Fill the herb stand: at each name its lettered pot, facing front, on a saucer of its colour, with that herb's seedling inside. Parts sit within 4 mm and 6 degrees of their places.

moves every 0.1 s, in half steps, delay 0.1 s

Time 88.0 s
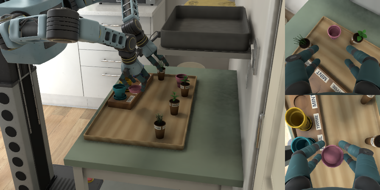C527 R490650572517593533589500455029t519476630i519521629m481534631r481466631e440568494 L517646614556581518530500405061t519539631i519461631m481461631r481539631e471565668

R488478630 L552510517498586494500e460548604
R488478630 L552510523498586494500e455544593
R487478628 L552508525496586495500e455538579
R486482624 L550510526497586497500e462536560
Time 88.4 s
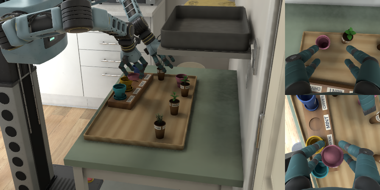C527 R488646595517593533589500455029t519476630i519521629m481534631r481466631e448565511 L526648616559580486477500403061t519539631i519461631m481461631r481539631e465572685

R488492617 L550510526495582497500e476526535
R490508606 L550512526495578495500e488524518
R492530585 L550512524495574495500e498540507
R493548566 L547514520495572495500
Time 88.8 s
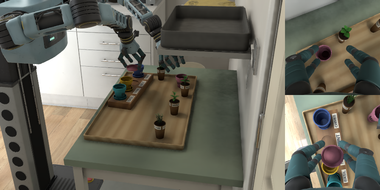C527 R486646616517593532589500455029t519476630i519521629m481534631r481466631e451567529 L535651619545579458433499426061t519539631i519461631m481461631r481539631e460577692

R495564543 L540520516495568495500
R496570524 L529522509495560495500
R496560507 L516522504496546495500
R498542499 L506518500497532497500
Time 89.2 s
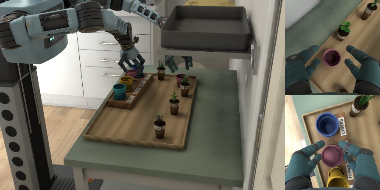C527 R485657624517593533589500455029t519476630i519521629m481534631r481466631e452574540 L542654622526577442409499458061t519539631i519461631m481461631r481539631e462587690

R497522497 L500512500
hold
L496500499
hold
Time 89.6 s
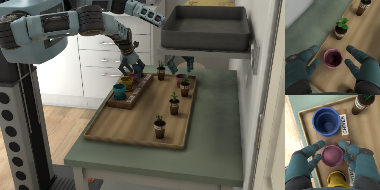C527 R485661624517593533589500455029t519476630i519521629m481534631r481466631e452577541 L542657622521576438405500467061t519539631i519461631m481461631r481539631e464591687

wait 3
R497498497 L497498497
hold
R497498497
L495496497
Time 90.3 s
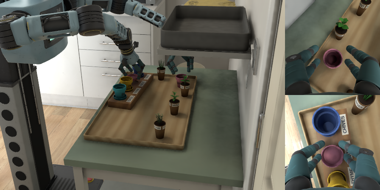C527 R485661624517593533589500455029t519476630i519521629m481534631r481466631e452577541 L542657622521576439406500467061t519539631i519461631m481461631r481539631e464591687

hold
hold
L498498499
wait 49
R497510497 L496516499
R496520495 L496534499
